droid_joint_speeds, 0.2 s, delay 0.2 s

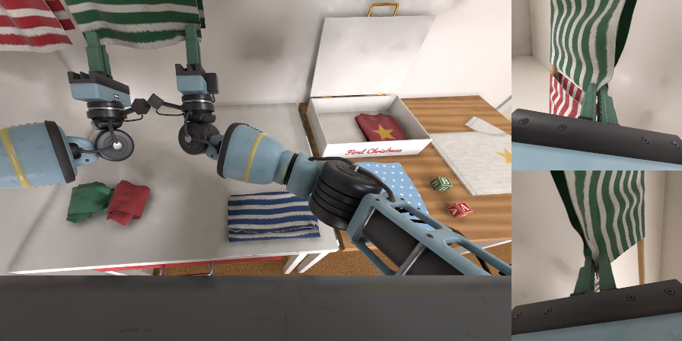R joints 89 -13 -77 57 -80 -71 19, 642 129 489, 71 3 70, -70 -5 71, 8. L joints 112 55 -111 102 -64 -84 42, 626 321 484, 70 4 71, 71 5 -70, 4. Torso joints 406. Base. Head 0 55. Camera 186 0 659, 57 0 -82, 0 -100 0

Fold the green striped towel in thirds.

[0.00, 0.00, 0.00, -0.01, 0.00, 0.00, 0.01, 0.95, 0.00, 0.00, 0.00, 0.00, 0.00, 0.00, 0.00, 0.99, 0.000, 0.000, 0.000, 0.00, 0.00, 0.00]
